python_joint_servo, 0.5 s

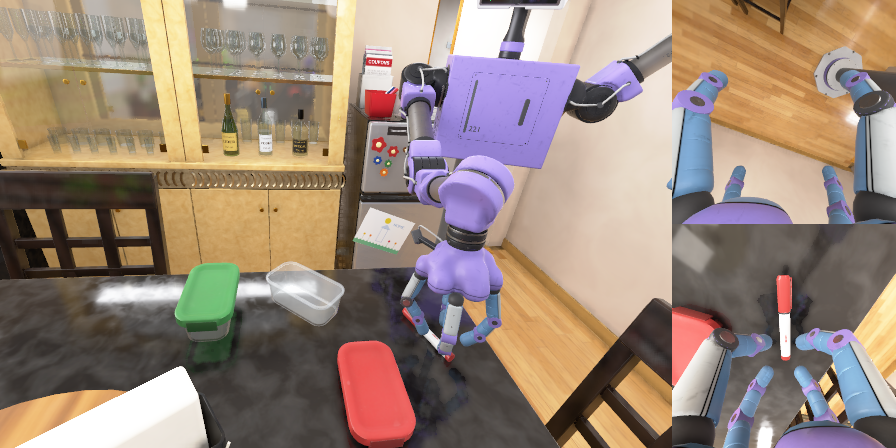R joints 53 -9 58 47 -136 -26, 756 -148 51, 8 5 -100, 12 99 5, 54, tips 0 -37 179, 37 0 179, 0 37 179, -37 0 179. L joints -1 139 117 -69 82 -95, 444 406 292, 0 0 -100, 0 -100 0, 195, tips 0 110 179, 110 0 179, 0 -110 179, -110 0 179. Camera 1229 -282 494, -87 -15 -48, -21 98 7
right.servo_j([0.929, -0.161, 1.010, 0.825, -2.369, -0.459])
right.gripper.move(0.054)
right.move_thumb(0.000, -0.037, 0.179)
right.move_index(0.037, 0.000, 0.179)
right.move_middle(0.000, 0.037, 0.179)
right.move_ring(-0.037, 0.000, 0.179)
left.servo_j([-0.012, 2.422, 2.041, -1.198, 1.438, -1.657])
left.gripper.move(0.195)
left.move_thumb(0.000, 0.110, 0.179)
left.move_index(0.110, 0.000, 0.179)
left.move_middle(0.000, -0.110, 0.179)
left.move_ring(-0.110, 0.000, 0.179)

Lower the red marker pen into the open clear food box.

right.servo_j([1.017, -0.179, 0.829, 0.777, -2.354, -0.476])
left.servo_j([-0.011, 2.416, 2.041, -1.200, 1.440, -1.658])
